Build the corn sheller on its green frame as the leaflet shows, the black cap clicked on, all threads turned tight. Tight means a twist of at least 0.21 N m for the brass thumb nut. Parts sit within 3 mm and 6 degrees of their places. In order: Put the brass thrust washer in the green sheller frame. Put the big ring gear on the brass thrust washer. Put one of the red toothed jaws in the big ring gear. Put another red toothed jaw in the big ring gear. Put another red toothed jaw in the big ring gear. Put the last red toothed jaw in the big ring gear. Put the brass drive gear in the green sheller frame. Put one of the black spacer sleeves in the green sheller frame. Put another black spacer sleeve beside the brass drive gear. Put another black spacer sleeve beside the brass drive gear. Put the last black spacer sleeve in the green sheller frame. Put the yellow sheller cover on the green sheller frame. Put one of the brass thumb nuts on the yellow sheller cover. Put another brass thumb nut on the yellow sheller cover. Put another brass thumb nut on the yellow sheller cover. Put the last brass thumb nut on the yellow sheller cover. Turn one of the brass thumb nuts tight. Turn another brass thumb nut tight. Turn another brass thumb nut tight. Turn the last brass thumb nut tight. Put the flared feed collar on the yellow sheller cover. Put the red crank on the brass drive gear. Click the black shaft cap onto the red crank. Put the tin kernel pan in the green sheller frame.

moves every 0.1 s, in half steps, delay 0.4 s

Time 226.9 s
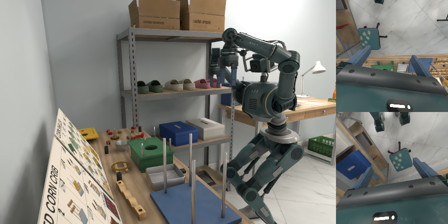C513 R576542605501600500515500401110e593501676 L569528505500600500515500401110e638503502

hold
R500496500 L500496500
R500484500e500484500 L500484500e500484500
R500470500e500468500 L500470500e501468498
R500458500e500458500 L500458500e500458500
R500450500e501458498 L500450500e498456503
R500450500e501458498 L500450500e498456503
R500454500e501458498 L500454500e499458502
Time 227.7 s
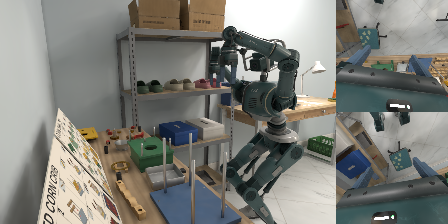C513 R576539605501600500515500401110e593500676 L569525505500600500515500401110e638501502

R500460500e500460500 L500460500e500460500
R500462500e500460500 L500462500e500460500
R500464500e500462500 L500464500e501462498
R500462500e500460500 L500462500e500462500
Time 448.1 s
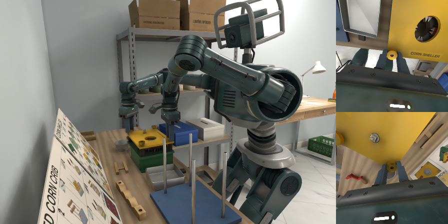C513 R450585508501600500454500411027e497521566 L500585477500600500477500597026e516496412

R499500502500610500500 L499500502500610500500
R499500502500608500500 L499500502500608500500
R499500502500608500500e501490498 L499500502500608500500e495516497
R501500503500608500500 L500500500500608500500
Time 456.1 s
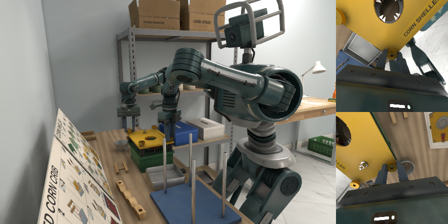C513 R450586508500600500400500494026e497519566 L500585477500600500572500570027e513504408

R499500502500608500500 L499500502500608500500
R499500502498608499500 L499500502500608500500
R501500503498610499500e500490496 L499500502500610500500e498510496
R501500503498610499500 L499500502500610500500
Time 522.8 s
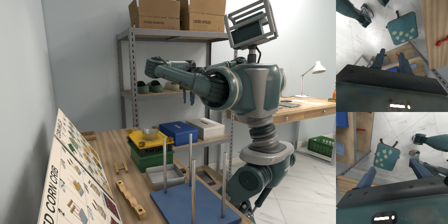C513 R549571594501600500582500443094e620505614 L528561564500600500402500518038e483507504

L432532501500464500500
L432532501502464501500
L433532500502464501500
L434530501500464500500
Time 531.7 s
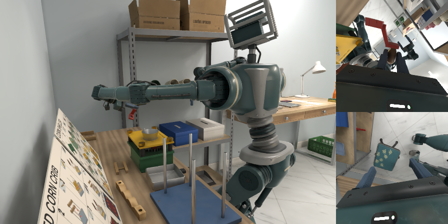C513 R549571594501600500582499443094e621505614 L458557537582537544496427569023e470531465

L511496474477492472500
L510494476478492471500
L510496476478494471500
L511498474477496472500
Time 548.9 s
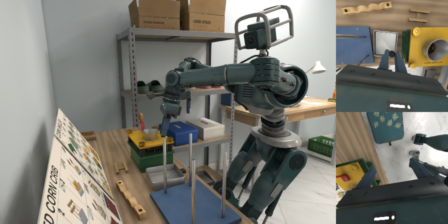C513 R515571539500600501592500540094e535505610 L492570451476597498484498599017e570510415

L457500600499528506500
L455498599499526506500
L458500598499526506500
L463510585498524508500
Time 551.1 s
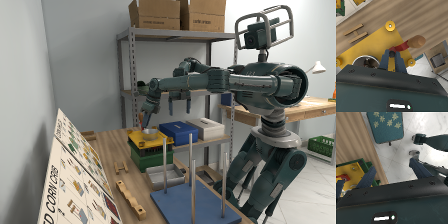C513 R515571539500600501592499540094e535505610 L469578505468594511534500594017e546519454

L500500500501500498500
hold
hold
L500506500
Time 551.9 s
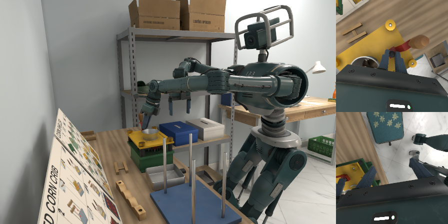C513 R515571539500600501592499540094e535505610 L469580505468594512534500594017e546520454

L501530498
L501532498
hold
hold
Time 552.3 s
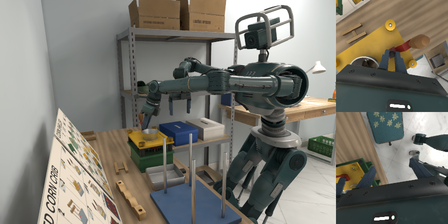C513 R515571539500600501592500540094e535505610 L469581505467594512534500594017e546521454

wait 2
L501518498
L501506498
L501496498
L500488500
L500486500
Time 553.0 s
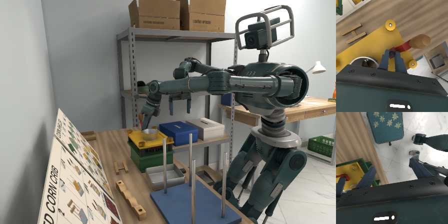C513 R515571539500600501592500540094e535505610 L469581505466593512534500594017e546521454

hold
hold
hold
hold
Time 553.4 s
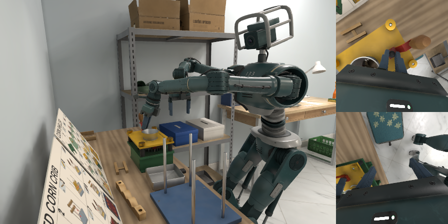C513 R515571539500600501592499540094e535505610 L469581505468594512534500594017e546520454

L500504500500498500500e501494503
L500510500500496500511
L500508500
hold
hold
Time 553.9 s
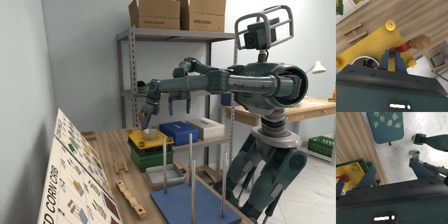C513 R515571539500600501592499540094e535505610 L469580505468594512534500594017e546520454

L500496500
L500468500
L501436498
L508414491499496502500
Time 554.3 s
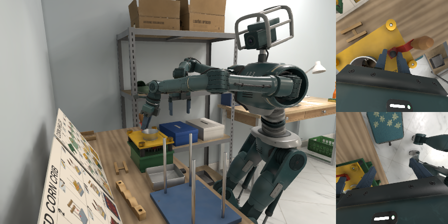C513 R515571539500600501592499540094e535505610 L469581505468594511532500595028e546520455

L519410476499494502500
L540440449499488502500
L558478425499480502510
L568498413499478502500
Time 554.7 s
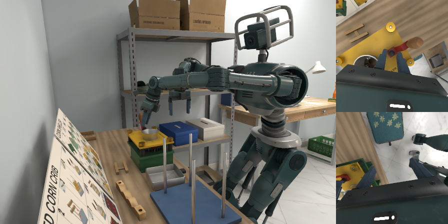C513 R515571539500600501592499540094e535505610 L469574505468594511532500595028e547516455

L569502411500478504500
L569508411500478504500
L568516413500476504500
L564530415500476504500e562502427
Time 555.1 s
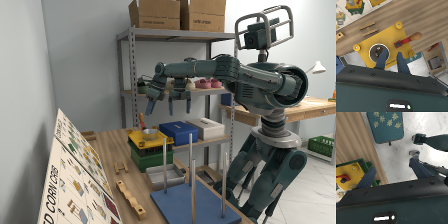C513 R515571539500600501592499540094e535505610 L477561495465593507523501597029e553507442

L561548420500476504500e558510437
L555564428500474507500
L547578437500476507500
L539588446500478507500
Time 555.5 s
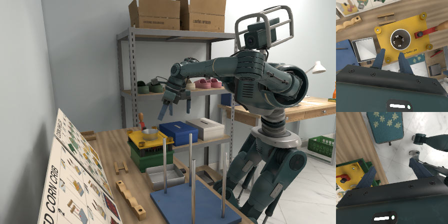C513 R515571539500600501592499540094e535505610 L492562475460592500506502600038e566505422

L535594453500478507500
L532590458500480507500
L529578464501482505500e515534486
L520554475500488504500
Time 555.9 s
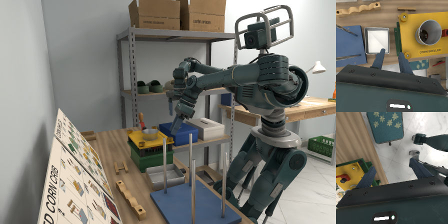C513 R515571539500600501592499540094e535505610 L504575460456590493487502599038e577510409

L511530486501494503500
L506514494
hold
L500500500
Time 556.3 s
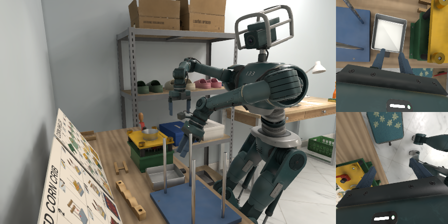C513 R515571539500600501592499540094e535505610 L511594450453587486472500596038e582519404

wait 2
L500520500498498499500
L501538503497496501500
L501546503
L500544500
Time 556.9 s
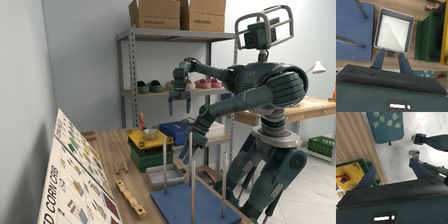C513 R515571539500600501592500540094e535505610 L513598448452587486470499595038e583521403

L500536500
L500526500e491504507
L500514500e492500505
L499502502500500500500
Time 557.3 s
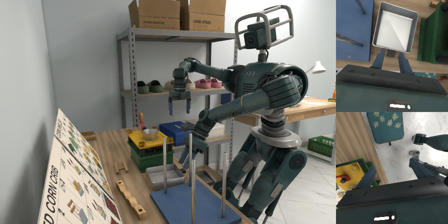C513 R515571539500600501592499540094e535505610 L513605449452586484468500595038e581524404

hold
L500500500500500500462
hold
hold
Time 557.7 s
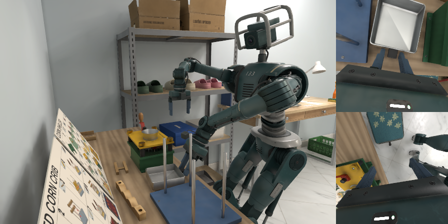C513 R515571539500600501592499540094e535505610 L513611448452586483468500595038e579527406

hold
hold
hold
hold
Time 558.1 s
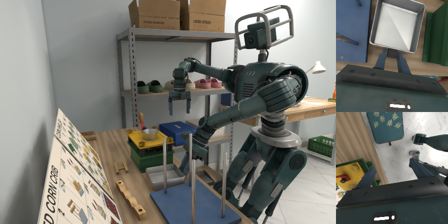C513 R515571539500600501592500540094e535505610 L513611449452586484468500595024e579527406

hold
L500466500
L502432501
L509408505
L519398511e528454489
L538400522500498500500e526454492
L554410534500496500500e518464497
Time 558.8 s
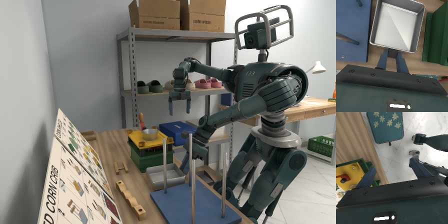C513 R515571539500600501592499540094e535505610 L513608449453587484468500595023e580525405

L561416539499496502500e514466499
L562418541499496502500e510462503
L561428550500496500500e494460515
L559438565500496500500e471454529
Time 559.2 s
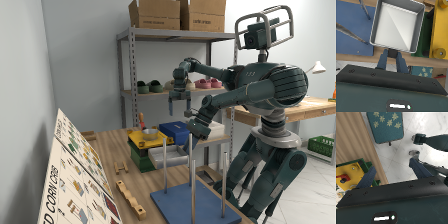C513 R515571539500600501592499540094e535505610 L517588451453587484467500594023e585516403

L549460582e442452554
L540482598500496500500e416454578
L526508604500496500500e402468598
L513528603500496500500e401488608
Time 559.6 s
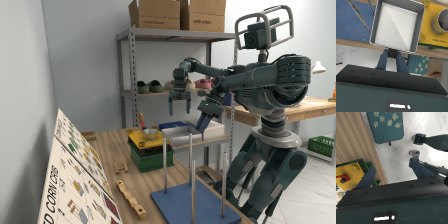C513 R515571539500600501592499540094e535505610 L531570461453587482464500593023e587508404

L494550592e412512608
L480566581501498503500
L473578572501496503500
L469580568
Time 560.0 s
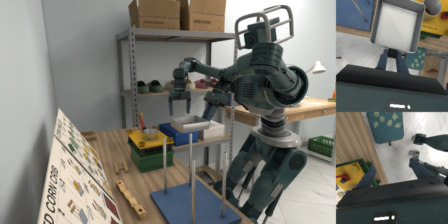C513 R515571539500600501592499540094e535505610 L540565481454586480461501592023e571499419

L469584560500498500500
L474590552e469558568
L483592532e480556546
L493588512501500503500e487556525
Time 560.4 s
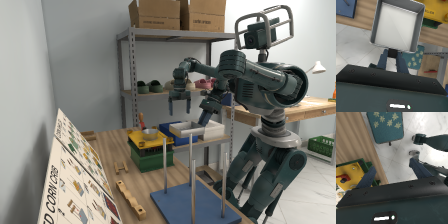C513 R515571539500600501592499540094e535505610 L537579500454586479459500591023e553505442

L497564501e494540515
L499536497
L499514497
hold
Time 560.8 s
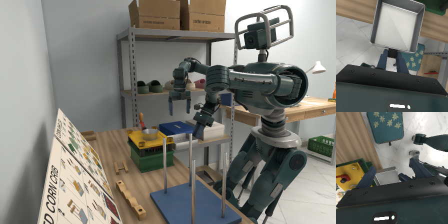C513 R515571539500600501592499540094e535505610 L531598511455586478458501591023e546518456

L500500500
hold
hold
hold
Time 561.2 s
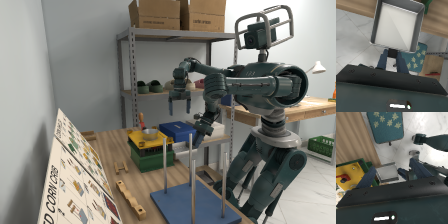C513 R515571539500600501592500540094e535505610 L531608511454586478458500591023e545524458

L489498496
L475500492
L464500486
L457500482
L449500477
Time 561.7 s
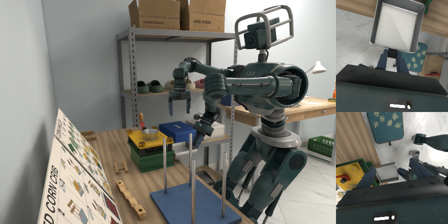C513 R515571539500600501592499540094e535505610 L531608511454586479458500591023e545524458

L445502474
L440502471
L432502469e505494484
L431502468e505492484
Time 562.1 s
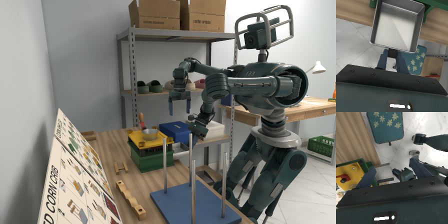C513 R515571539500600501592500540094e535505610 L523609507454586479458500591023e546524455

L434500470
L445500474
L462500482
L482498491
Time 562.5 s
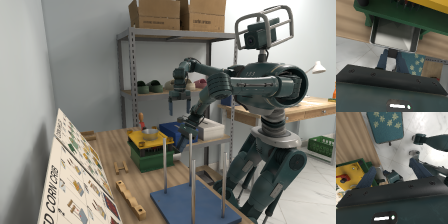C513 R515571539500600501592499540094e535505610 L509610501454586478458500591023e547523450

hold
L500498500
L500500500
hold
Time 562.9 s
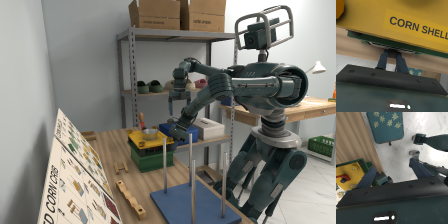C513 R515571539500600501592499540094e535505610 L498610496454586478458500591023e548524448

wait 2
L490500497
L480500490
L483502490
L490506494500500500513
hold
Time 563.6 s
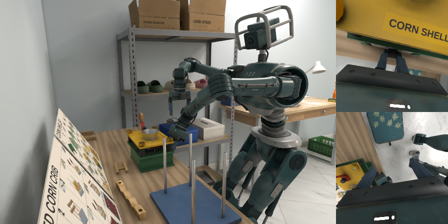C513 R515571539500600501592499540094e535505610 L498610496454586478458500591023e548524448

hold
L500500500
hold
hold
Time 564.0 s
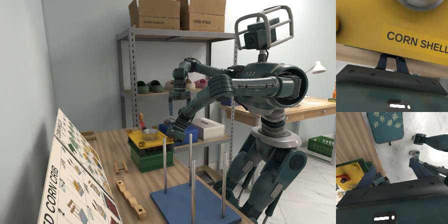C513 R515571539500600501592499540094e535505610 L495611494455586478458500591023e548525447

L522488511
L544472519
L557456525e503462499
L561448527
L555454526
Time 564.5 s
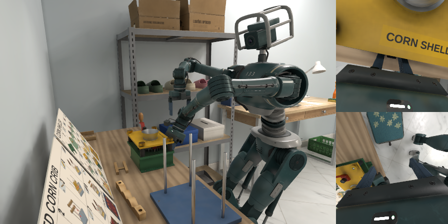C513 R515571539500600501592499540094e535505610 L495611494454586478458500591036e548525448

L542464520
L523480509
hold
hold
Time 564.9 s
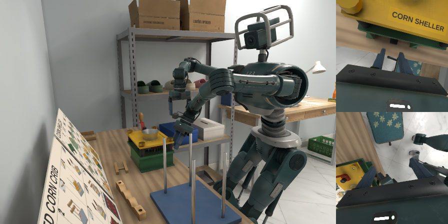C513 R515571539500600501592500540094e535505610 L506602499454586479458500591036e548518447

hold
hold
hold
hold
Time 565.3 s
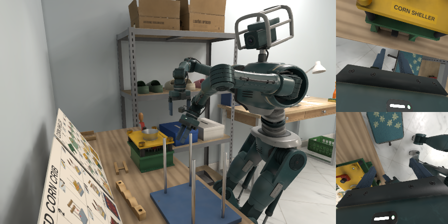C513 R515571539500600501592499540094e535505610 L512597502454586479458500591036e549515448

hold
hold
hold
hold
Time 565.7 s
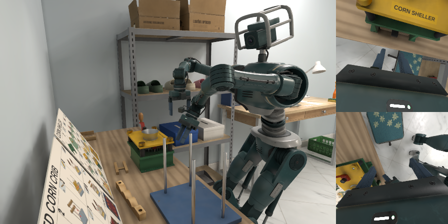C513 R515571539500600501592499540094e535505610 L512597502454586478458500591036e549515448

hold
hold
hold
hold
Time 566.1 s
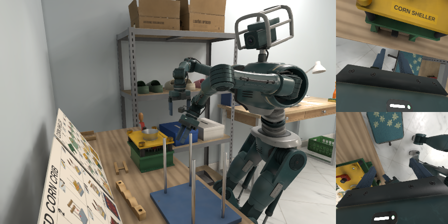C513 R515571539500600501592500540094e535505610 L512597502454586478458500591036e549515448

done
